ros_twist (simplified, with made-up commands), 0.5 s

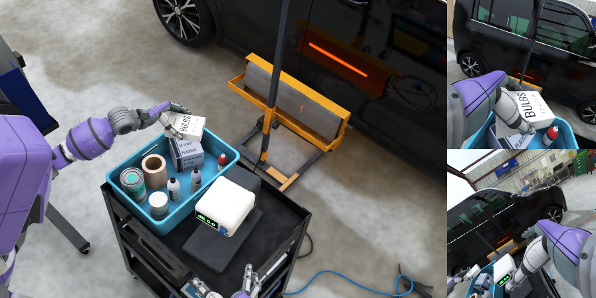R 566 -22 1125, -19 88 -44, 98 21 0, 96, tips 15 -12 123, 21 106 124, 4 106 125, -13 107 122. L 459 600 914, 76 -12 -64, -23 -97 -9, 80, tips 15 0 125, 21 -95 126, 4 -95 125, -13 -93 121. Camera 524 -421 2068, 4 62 -78, 100 -3 3

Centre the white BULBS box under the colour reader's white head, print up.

right_twist: {linear: {x: 0.000, y: 0.000, z: 0.000}, angular: {x: 0.00, y: 0.00, z: 0.00}}
right_gripper: {position: 0.096}
right_thumb: {thumb_x: 0.000, thumb_y: 0.000, thumb_z: 0.000}
right_index: {index_x: 0.000, index_y: 0.000, index_z: 0.000}
right_middle: {middle_x: 0.000, middle_y: 0.000, middle_z: 0.000}
right_ring: {ring_x: 0.000, ring_y: 0.000, ring_z: 0.000}
left_twist: {linear: {x: -0.001, y: -0.086, z: 0.005}, angular: {x: 0.00, y: 0.00, z: 0.25}}
left_gripper: {position: 0.066}
left_thumb: {thumb_x: 0.000, thumb_y: 0.000, thumb_z: 0.000}
left_index: {index_x: 0.000, index_y: 0.000, index_z: 0.000}
left_middle: {middle_x: 0.000, middle_y: 0.000, middle_z: 0.000}
left_ring: {ring_x: 0.000, ring_y: 0.000, ring_z: 0.000}
